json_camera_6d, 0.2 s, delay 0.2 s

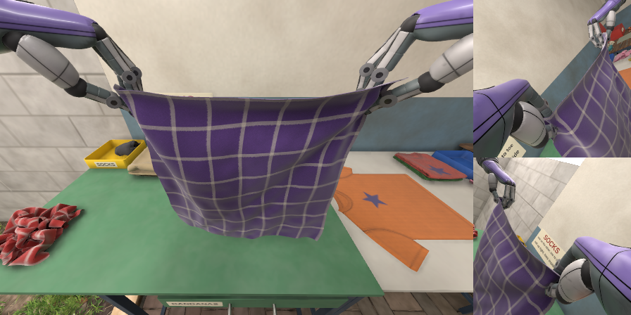R 182 -73 215, -29 58 76, -64 -70 29, 0, tips 13 45 123, 21 52 126, 4 51 125, -13 47 122. L -153 -72 224, 29 59 76, -66 69 -28, 0, tips 13 -50 120, 21 -55 125, 4 -55 124, -13 -50 121. Base. Head 0 35. Camera 1306, 0 -82 -57
{"right": {"position": [0.182, -0.073, 0.215], "rotation": [-0.709, 0.408, -0.576, -0.645, -0.705, 0.295], "gripper": 0.000, "thumb": [0.013, 0.045, 0.123], "index": [0.021, 0.052, 0.126], "middle": [0.004, 0.051, 0.125], "ring": [-0.013, 0.047, 0.122]}, "left": {"position": [-0.153, -0.072, 0.224], "rotation": [0.690, 0.419, -0.590, -0.663, 0.693, -0.284], "gripper": 0.000, "thumb": [0.013, -0.050, 0.120], "index": [0.021, -0.055, 0.125], "middle": [0.004, -0.055, 0.124], "ring": [-0.013, -0.050, 0.121]}, "base": [0.000, 0.000, 0.000], "head": [-0.001, 0.609]}

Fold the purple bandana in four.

{"right": {"position": [0.182, -0.072, 0.214], "rotation": [-0.705, 0.410, -0.578, -0.649, -0.703, 0.293], "gripper": 0.000, "thumb": [0.018, 0.071, 0.110], "index": [0.019, 0.034, 0.118], "middle": [0.005, 0.043, 0.121], "ring": [-0.013, 0.048, 0.122]}, "left": {"position": [-0.155, -0.072, 0.214], "rotation": [0.706, 0.409, -0.578, -0.648, 0.702, -0.295], "gripper": 0.000, "thumb": [0.020, -0.075, 0.105], "index": [0.020, -0.035, 0.116], "middle": [0.005, -0.045, 0.120], "ring": [-0.013, -0.050, 0.122]}, "base": [0.000, 0.000, 0.000], "head": [0.000, 0.609]}
